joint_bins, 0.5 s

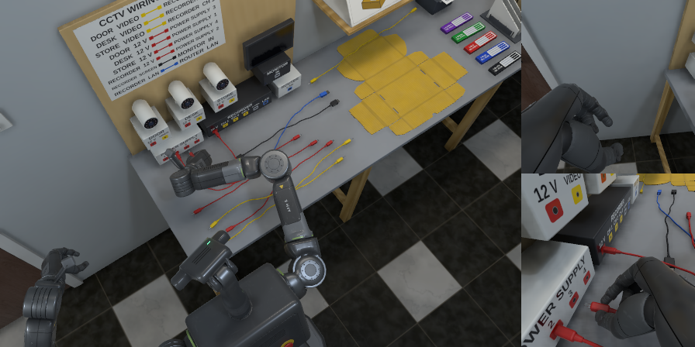R joints 123 21 -106 90 -125 101 -13, 690 -157 841, 66 3 -75, 4 -100 -1, 1, tips 15 35 125, 16 58 126, 7 44 68, -10 41 60, -21 41 54. L joints 150 76 -82 112 -78 88 -115, 465 300 1054, 12 -46 -88, -97 -24 0, 14, tips 15 -26 124, 15 -68 126, 6 -44 74, -10 -40 66, -22 -39 59. Torso joints 99. Base. Camera -120 43 2246, 39 -23 -89, -56 -83 -3

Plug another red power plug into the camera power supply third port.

125 113 129 102 134 138 130 0 128 126 128 128 129 129 128 128 130 128 127 130 128 127 129 128 128 128 128 128 128 128 36 128 128 128 128 128 128 128 128 128 128 128 128 128 128 128 128 128 128 128
